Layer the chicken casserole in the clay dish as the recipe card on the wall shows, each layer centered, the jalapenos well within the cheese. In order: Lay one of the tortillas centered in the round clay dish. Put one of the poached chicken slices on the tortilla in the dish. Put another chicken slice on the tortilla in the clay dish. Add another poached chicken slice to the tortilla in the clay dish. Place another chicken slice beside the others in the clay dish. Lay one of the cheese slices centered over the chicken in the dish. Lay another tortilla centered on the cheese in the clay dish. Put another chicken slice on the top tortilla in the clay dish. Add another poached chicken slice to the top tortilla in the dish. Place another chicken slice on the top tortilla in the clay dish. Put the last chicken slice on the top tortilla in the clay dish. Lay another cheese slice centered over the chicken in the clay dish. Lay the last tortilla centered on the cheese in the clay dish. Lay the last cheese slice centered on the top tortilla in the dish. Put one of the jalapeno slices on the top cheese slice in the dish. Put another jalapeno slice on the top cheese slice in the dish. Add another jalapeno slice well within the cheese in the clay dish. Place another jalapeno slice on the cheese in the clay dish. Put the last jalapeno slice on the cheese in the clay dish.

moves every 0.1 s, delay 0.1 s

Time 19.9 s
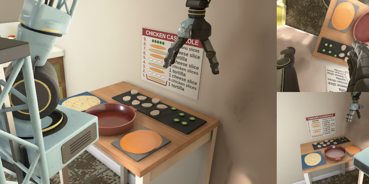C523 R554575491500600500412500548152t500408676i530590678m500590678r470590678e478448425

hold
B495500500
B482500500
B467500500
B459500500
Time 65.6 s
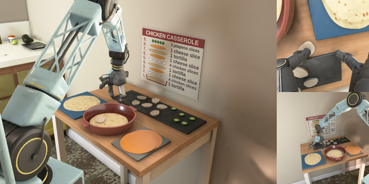C523 R474651576493599511446487583066t500454671i530625657m500543673r470625657e470517473

R501501504
R499502506
R497501507
R494501509t500501500
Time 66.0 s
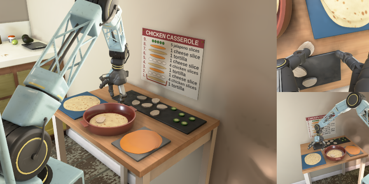C523 R474651577493599511446487583067t500453672i530625657m500543673r470625657e470518474

R491501510
R490501510
R490501510
R489501511
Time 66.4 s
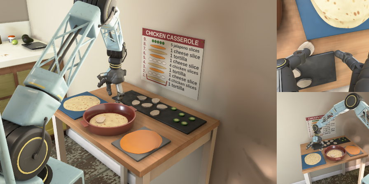C523 R470651581493599511446487583067t500453672i530625657m500543673r470625657e468519476

R487501513
R486501514t500502499
R487501513
R487501513
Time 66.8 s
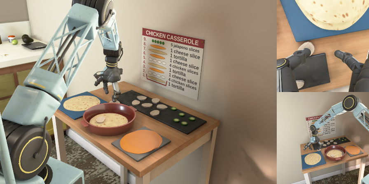C523 R465651587493599511446487583066t500454671i530625657m500543673r470625657e465522480

R487501514t500501500
R487501514
R486501513
R487500513t500500501
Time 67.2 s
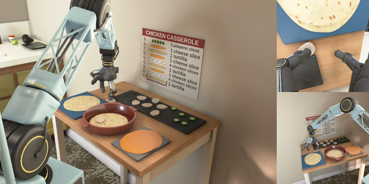C523 R459652593493599511446487583065t500455671i530625657m500543673r470625657e462525484

R487501514
R487501514
R488501514
R491501516
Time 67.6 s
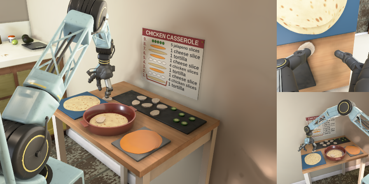C523 R454652599493599511446487583065t500455671i530625657m500543673r470625657e459529487

R494501518
R498501518501500501500
R501501518
R503501519
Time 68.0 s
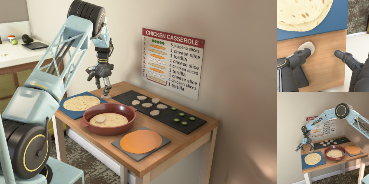C523 R452652606493599511446487583065t500455671i530625657m500543673r470625657e456534492

R504502518
R504501515
R503501510t500501499
hold
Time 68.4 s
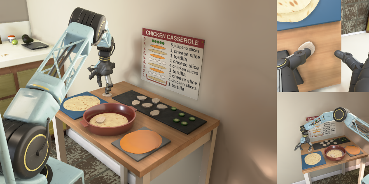C523 R453652613493599511446487583065t500455671i530625657m500543673r470625657e456542496

R501501502
hold
hold
hold
R501496498500503500500t500502497m500498497
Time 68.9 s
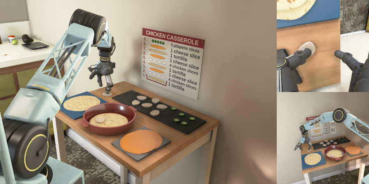C523 R453652614493599511446486583064t500456670i530625657m500543673r470625657e456543497

R502493496499508499500t500505492m500495492
R504493493497516499500
R505496490495523498500m500496492
R506499488494526498500t500501497m500496494
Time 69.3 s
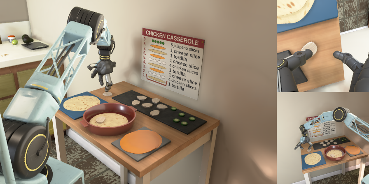C523 R455650612495599510458488590055t500460664i530625657m500538667r470625657e454541496

R507501487494527499500t500500497m500497495
R508505487494527499500t500500498
R507507488495525499500t500501499m500499500
R504509492496518500500t500500503i500496503m500497499r500496503
